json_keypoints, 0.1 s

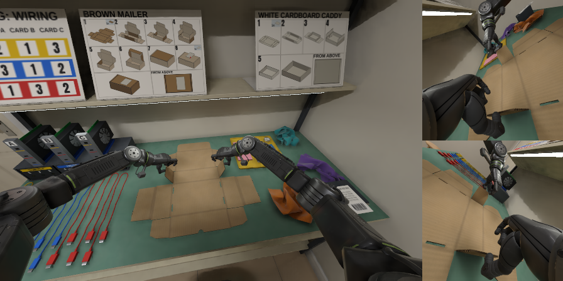R 599 -126 71, 9 17 -98, 39 90 19, 25, tips 11 14 89, 13 68 92, 5 36 62, -8 34 55, -18 33 50. L 599 130 71, 9 -17 -98, -40 90 -19, 26, tips 12 -14 89, 13 -68 91, 5 -37 63, -9 -33 55, -18 -32 50. Base. Head -8 40. Camera 130 -11 631, 76 -11 -64, -14 -99 0
{"right": {"points": [588.4, -147.3, 188.9, 590.0, -146.9, 66.8, 607.6, -106.0, 75.6], "thumb": [11.4, 14.2, 89.4], "index": [13.1, 68.0, 91.6], "middle": [4.8, 36.4, 62.1], "ring": [-8.2, 33.7, 55.4], "little": [-18.3, 33.1, 49.7]}, "left": {"points": [588.2, 149.7, 188.5, 589.6, 150.1, 66.3, 607.6, 109.1, 74.9], "thumb": [12.4, -14.4, 89.2], "index": [12.8, -68.4, 91.3], "middle": [4.9, -36.8, 62.8], "ring": [-8.6, -33.3, 55.3], "little": [-18.3, -32.4, 50.1]}, "base": [0.0, 0.0, 0.000], "head": [-0.145, 0.703]}

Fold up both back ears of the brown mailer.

{"right": {"points": [590.8, -109.2, 185.3, 592.9, -106.1, 63.4, 616.7, -71.0, 72.4], "thumb": [16.2, 15.1, 87.9], "index": [12.6, 68.6, 91.3], "middle": [4.8, 36.4, 62.0], "ring": [-8.5, 33.4, 55.3], "little": [-18.1, 33.1, 49.7]}, "left": {"points": [590.6, 109.0, 184.5, 592.2, 107.2, 62.5, 616.3, 71.7, 71.2], "thumb": [16.2, -15.8, 87.9], "index": [12.6, -68.4, 91.2], "middle": [4.8, -36.5, 62.0], "ring": [-8.6, -33.4, 55.9], "little": [-18.0, -32.3, 50.7]}, "base": [-0.1, -0.2, 0.000]}
